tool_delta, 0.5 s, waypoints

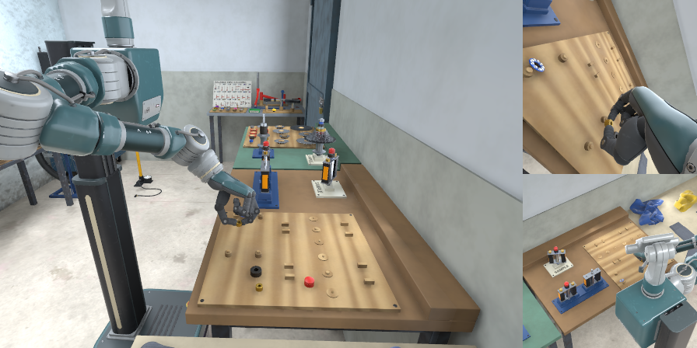R -48 381 595, 6 94 -34, 99 0 17, 2, tips 18 34 106, 19 57 108, 7 44 63, -10 41 57, -21 41 51. Base. Camera 440, 0 38 92, 100 -1 0

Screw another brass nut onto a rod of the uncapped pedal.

R533555398492500479498t500507497i501492495m500500500r500502499l500501500 B500500500
